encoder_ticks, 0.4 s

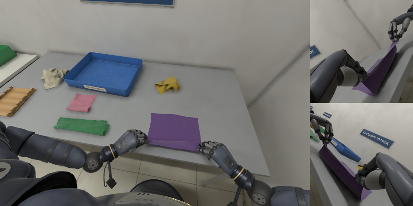R joints 51 73 -121 122 -104 -45 147, 334 -156 76, 48 53 -70, 47 52 72, 0, tips 13 43 124, 22 50 126, 3 53 127, -13 47 122, -27 49 109. L joints 46 63 -118 125 -90 -47 130, 329 94 77, 49 -53 -69, -47 51 -72, 0, tips 15 -41 125, 20 -51 126, 4 -50 126, -13 -47 122, -28 -49 109. Torso joints 788. Base. Head 10 52. Camera 124 13 642, 60 11 -79, 17 -98 0
2626,2877,674,3442,861,1541,3720,0,13,43,124,22,50,126,3,53,127,-13,47,122,-27,49,109,2574,2769,710,3475,1026,1518,3523,0,15,-41,125,20,-51,126,4,-50,126,-13,-47,122,-28,-49,109,788,0,0,2048,2162,2641

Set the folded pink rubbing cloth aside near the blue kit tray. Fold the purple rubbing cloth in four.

2705,2913,738,3535,1224,1740,3470,0,17,61,117,20,38,121,4,45,123,-13,47,122,-27,49,109,2677,2782,743,3566,1425,1618,3260,0,17,-62,118,19,-38,121,5,-43,123,-13,-47,122,-28,-50,109,788,0,0,2048,2163,2640
